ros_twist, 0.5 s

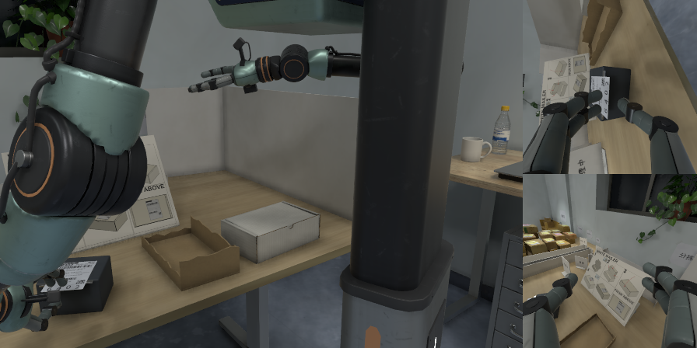R 458 -221 440, 90 39 -20, 42 -89 16, 92, tips 0 -55 146, 12 54 147, -12 54 147. L 434 223 89, 43 -79 -43, -30 33 -90, 22, tips 0 20 146, 12 -18 146, -12 -19 147. Base. Camera -253 553 495, 55 -79 -27, -82 -57 -1

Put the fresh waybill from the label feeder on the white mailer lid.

right_twist: {linear: {x: 0.000, y: 0.000, z: 0.000}, angular: {x: 0.00, y: 0.00, z: 0.00}}
right_gripper: {position: 0.092}
right_thumb: {thumb_x: 0.000, thumb_y: 0.000, thumb_z: 0.000}
right_index: {index_x: 0.000, index_y: 0.000, index_z: 0.000}
right_middle: {middle_x: 0.000, middle_y: 0.000, middle_z: 0.000}
left_twist: {linear: {x: 0.045, y: -0.053, z: -0.014}, angular: {x: -0.03, y: -0.04, z: 0.00}}
left_gripper: {position: 0.022}
left_thumb: {thumb_x: 0.000, thumb_y: 0.000, thumb_z: 0.000}
left_index: {index_x: 0.000, index_y: 0.000, index_z: 0.000}
left_middle: {middle_x: 0.000, middle_y: 0.000, middle_z: 0.000}
cmd_vel: {linear: {x: 0.000, y: 0.000}, angular: {z: 0.000}}
